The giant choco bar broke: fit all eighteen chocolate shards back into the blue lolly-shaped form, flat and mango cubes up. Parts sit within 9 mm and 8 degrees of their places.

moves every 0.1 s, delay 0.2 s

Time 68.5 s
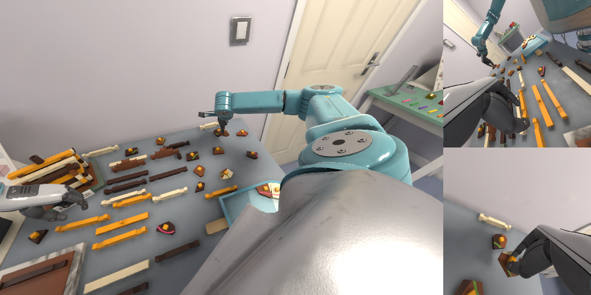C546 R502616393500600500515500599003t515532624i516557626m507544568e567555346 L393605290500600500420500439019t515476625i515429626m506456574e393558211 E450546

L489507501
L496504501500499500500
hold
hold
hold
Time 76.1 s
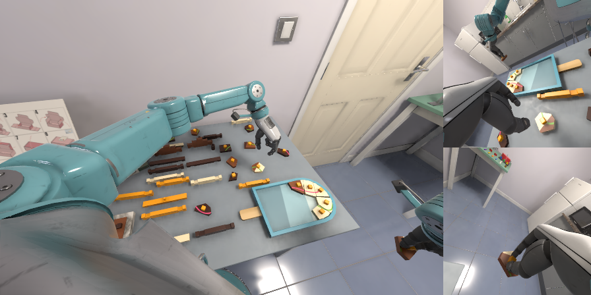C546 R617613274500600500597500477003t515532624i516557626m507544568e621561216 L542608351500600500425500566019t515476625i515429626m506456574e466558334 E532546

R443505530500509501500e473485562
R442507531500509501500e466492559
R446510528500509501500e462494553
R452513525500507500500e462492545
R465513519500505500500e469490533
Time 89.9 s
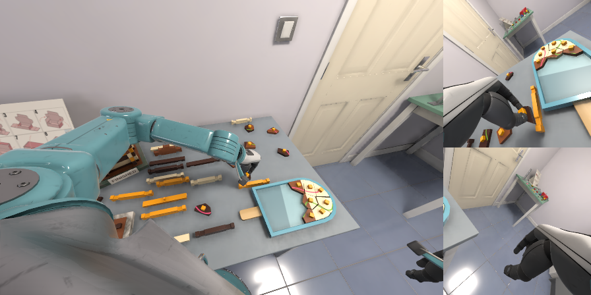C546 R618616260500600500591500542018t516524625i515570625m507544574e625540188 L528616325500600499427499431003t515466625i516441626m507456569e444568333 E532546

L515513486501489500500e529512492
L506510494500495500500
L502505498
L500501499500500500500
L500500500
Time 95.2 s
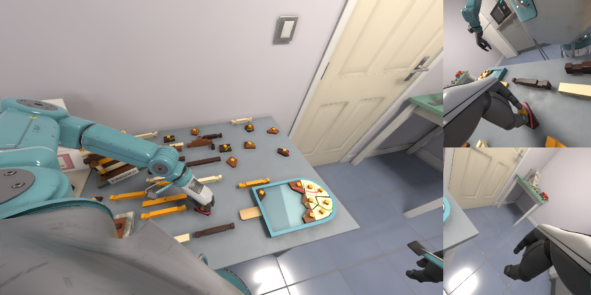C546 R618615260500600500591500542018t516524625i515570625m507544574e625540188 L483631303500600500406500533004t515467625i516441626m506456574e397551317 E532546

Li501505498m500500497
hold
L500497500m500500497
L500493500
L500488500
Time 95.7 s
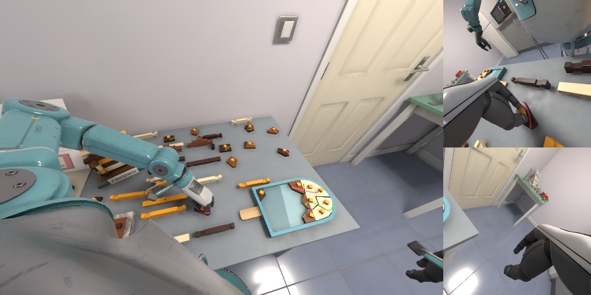C546 R618615260500600500591500542018t516524625i515570625m507544574e625540188 L483632303499600500406500533003t515467625i516442626m506456571e397551317 E532546

L501484500m500500498
L504478501
L511474501
L528474503500498500500e521496518
L546477504500497500500e540501531
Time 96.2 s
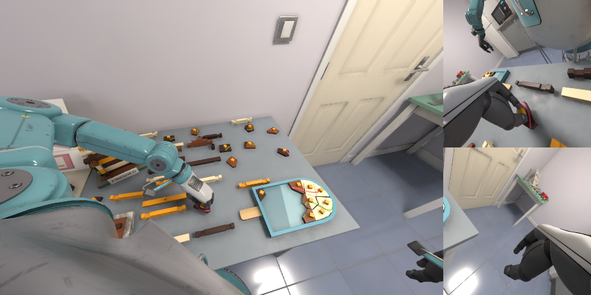C546 R618615260500600500591500542018t516524625i515570625m507544574e625540188 L484623304500600500406500533003t515467624i516442626m506456569e396549317 E532546

L558483505500494500500
L562489504500491500500
L562494505501487500500
L561498505501484499500
L560503505500482499500
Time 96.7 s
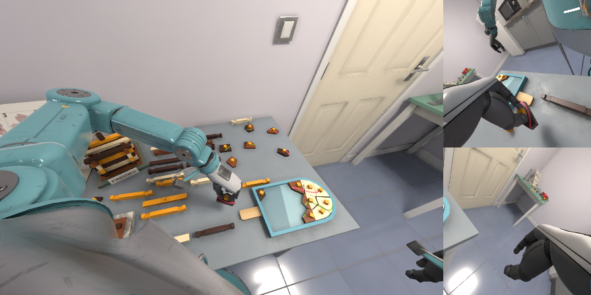C546 R618616260500600500591500542018t516524625i515570625m507544574e625540188 L510614306499600500403499523003t515467624i516442626m506456568e423552333 E532546

L557507505500480499500
L549511504501480499500e551518500
L540515503501483499500t501496499
L525516503500488500500
L512515502500494500500
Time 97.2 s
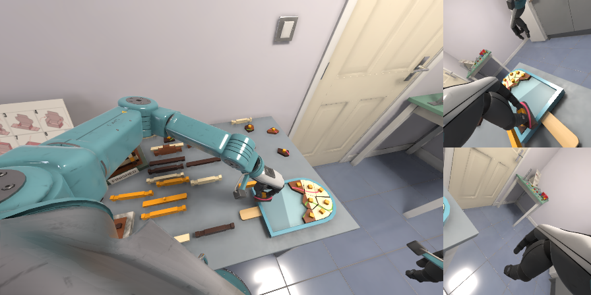C546 R618616260500600500591500542018t516524625i515570625m507544574e625540188 L539617308499600500401499490003t515467624i516442626m506456568e451561335 E532546

L503509501
L500504500501499499500
hold
hold
hold
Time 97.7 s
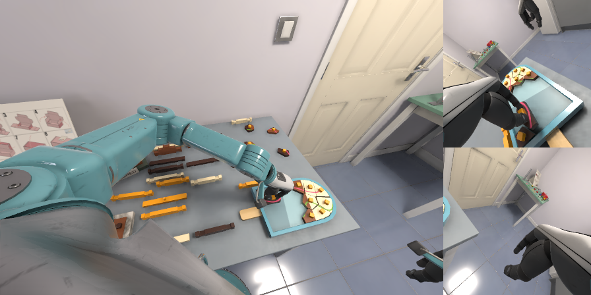C546 R618615260500600500591500542018t516524625i515570625m507544574e625540188 L544622308500600500402500481003t515467625i516442626m506456568e454565334 E532546

L500502501500502500500
L500505502499503500500
L500508502
L499509501500501500500
L500508500
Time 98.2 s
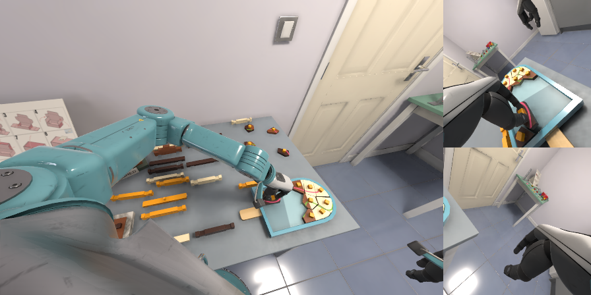C546 R618615260500600500591500542018t516524625i515570625m507544574e625540188 L544624309500600500401499484003t515467625i516442626m506456568e453565334 E532546

L500508500
L498507501
L497505502
L496504502
L497503502
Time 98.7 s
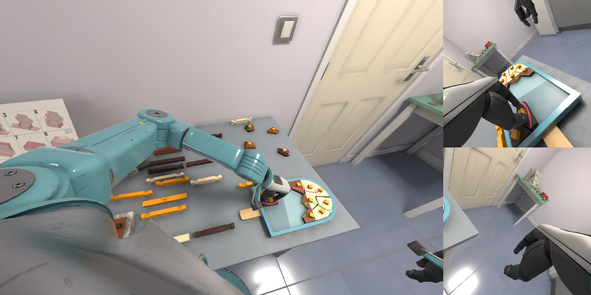C546 R618615260500600500591500542018t516524625i515570625m507544574e625540188 L544628309500600500401500484003t515467625i516442626m506456568e453567333 E532546

L498502501
hold
hold
hold
L499500500t501498499i500503499
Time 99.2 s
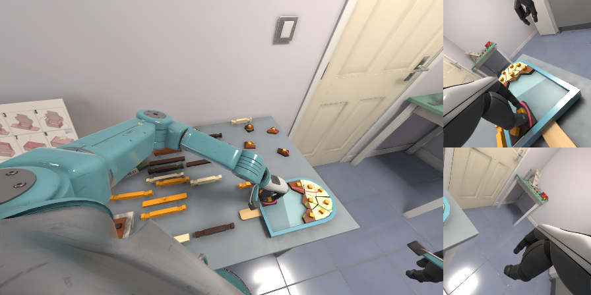C546 R618616260500600500591500542018t516524625i515570625m507544574e625540188 L543628310500600500401500484003t516466624i516441626m506456568e452567333 E532546

L499499500t500501500i500501500
L499498500i500499500
L499497500t500502500i500499500
L500493500t500503500i500498499
L499488501500499500500t500504500i500498499
L494484510500495500500t500508500i500491499m500500502
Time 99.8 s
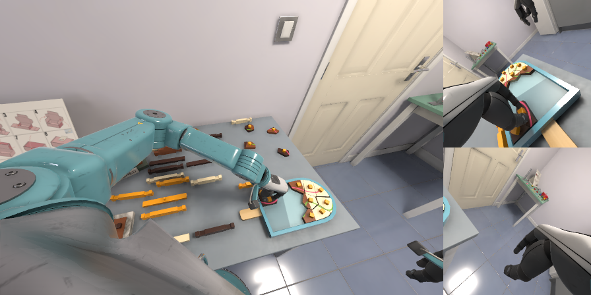C546 R618615260500600500591500542018t516524625i515570625m507544574e625540188 L542627310500600500401500484006t516468624i516439626m506456568e451567333 E532546

L487483520500489500500i499491500
L480485532500483500500m500500502e477489503
L475490540500478500500i499498500m500500502e473490502
L472494543500477500500m500500502
L472497543500477500500m500500502
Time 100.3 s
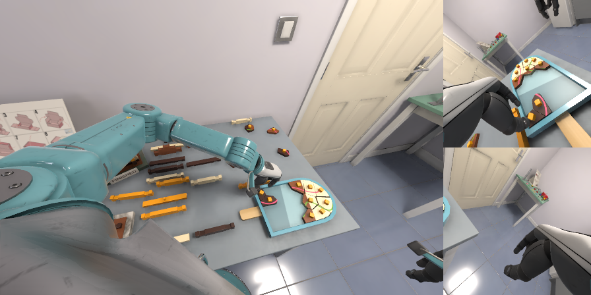C546 R618616260500600500591500542018t516524625i515570625m507544574e625540188 L535619322500600500408500462018t516476624i515430626m506456571e442562335 E532546

L472499543500476500500m500500502
L472500543500476501500m500500502
L472502544501476501500e484496497
L473504542501477500500e486496497
L476507537500480500500
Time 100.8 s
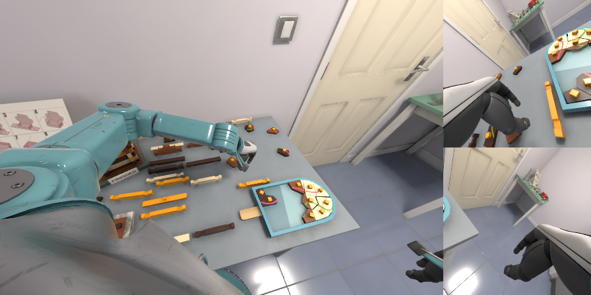C546 R618616260500600500591500542018t516524625i515570625m507544574e625540188 L520619345500600500432500426018t515476624i515430625m506456574e430561333 E532546

L481508531500483500500
L487508520501489500500
L493508511501494500500
L497506504
hold
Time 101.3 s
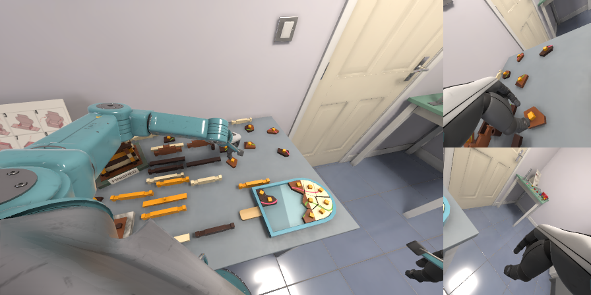C546 R618616260500600500591500542018t516524625i515570625m507544574e625540188 L511623359500600500454500411018t515476624i515430625m506456574e427561332 E532546

L500500500
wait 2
L503508499500501500500t499496500i500505500
L504516497500503500500
L504519497t500496500i500505500
L502516498500502500500t500496500i500506500
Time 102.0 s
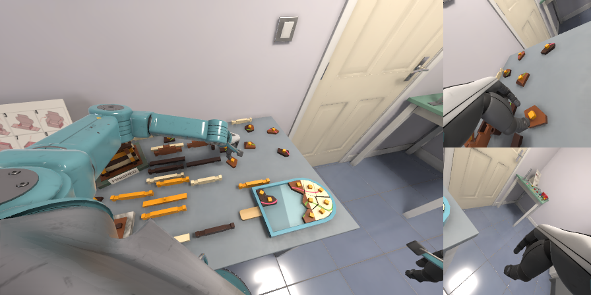C546 R618616260500600500591500542018t516524625i515570625m507544574e625540188 L511626359500600500453500412015t515474624i515432626m506456574e428563332 E532546

L501511499t500496500i500505500
L500507499t500496500i501506500
Lt500496500i501506500
Lt500496500i501506500
Lt500501500i500502500
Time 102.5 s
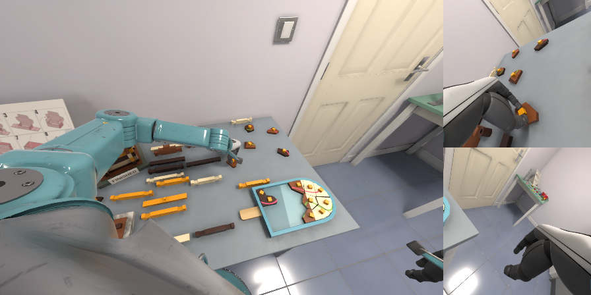C546 R618616260500600500591500542018t516524625i515570625m507544574e625540188 L512632358500600500451500413005t515469624i516440626m506456574e429566331 E532546

Lt500497499i500504498m500500499
L500497500m500500497
L500493500t501494499i501505499
L500487501m500500497
L500484500m500500497
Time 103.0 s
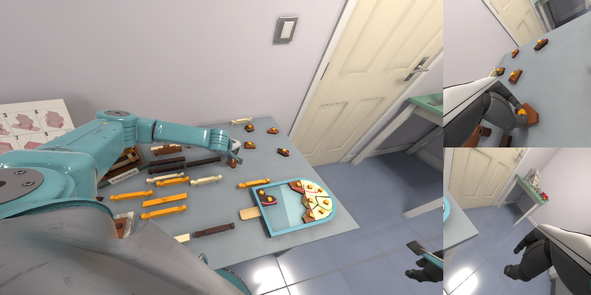C546 R618616260500600500591500542018t516524625i515570625m507544574e625540188 L512631358500600500451500413004t515468624i516443625m506456572e428565331 E532546

L503481497500502500500e500489504
L508479494500506500500
L519481486499513501500
L529485478499520500500
L536489472500525500500
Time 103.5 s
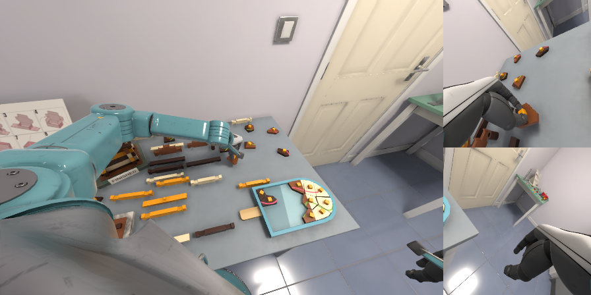C546 R618616260500600500591500542018t516524625i515570625m507544574e625540188 L514622357500600500446500416003t515468625i516442626m507456569e429560333 E532546

L537492470500527500500
L538495469500527500500e526495505
L538497469500527500500
L539497470500527499500
L539499470499527499500
